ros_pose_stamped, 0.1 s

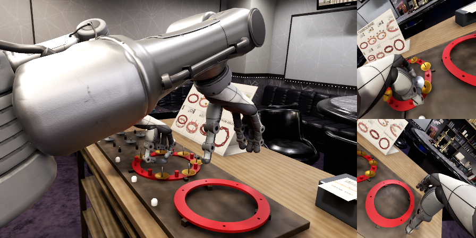R 602 -386 191, 0 0 -100, 99 17 0, 104, tips 9 -10 133, 25 112 135, 7 113 135, -11 113 131. L 567 -127 74, 4 -13 -99, -95 -32 0, 19, tips 16 -26 122, 17 -75 124, 7 -48 71, -11 -45 63. Camera 283 -794 376, 44 87 -24, 89 -45 3
right_pose: {position: {x: 0.6021, y: -0.3855, z: 0.1907}, orientation: {x: 0.643, y: 0.766, z: 0.001, w: 0.002}}
right_gripper: {position: 0.1037}
right_thumb: {thumb_x: 0.0088, thumb_y: -0.0100, thumb_z: 0.1331}
right_index: {index_x: 0.0249, index_y: 0.1122, index_z: 0.1349}
right_middle: {middle_x: 0.0065, middle_y: 0.1127, middle_z: 0.1353}
right_ring: {ring_x: -0.0114, ring_y: 0.1131, ring_z: 0.1313}
left_pose: {position: {x: 0.5672, y: -0.1269, z: 0.0739}, orientation: {x: 0.811, y: -0.582, z: 0.054, w: 0.040}}
left_gripper: {position: 0.0190}
left_thumb: {thumb_x: 0.0157, thumb_y: -0.0262, thumb_z: 0.1222}
left_index: {index_x: 0.0172, index_y: -0.0750, index_z: 0.1236}
left_middle: {middle_x: 0.0068, middle_y: -0.0477, middle_z: 0.0712}
left_ring: {ring_x: -0.0109, ring_y: -0.0454, ring_z: 0.0633}

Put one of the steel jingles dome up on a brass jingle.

right_pose: {position: {x: 0.6023, y: -0.3851, z: 0.1908}, orientation: {x: 0.643, y: 0.766, z: 0.002, w: 0.001}}
left_pose: {position: {x: 0.5698, y: -0.1375, z: 0.0649}, orientation: {x: 0.814, y: -0.577, z: 0.058, w: 0.040}}
left_gripper: {position: 0.0040}
left_thumb: {thumb_x: 0.0156, thumb_y: -0.0316, thumb_z: 0.1211}
left_index: {index_x: 0.0177, index_y: -0.0707, index_z: 0.1224}
left_middle: {middle_x: 0.0069, middle_y: -0.0477, middle_z: 0.0705}
left_ring: {ring_x: -0.0109, ring_y: -0.0454, ring_z: 0.0634}
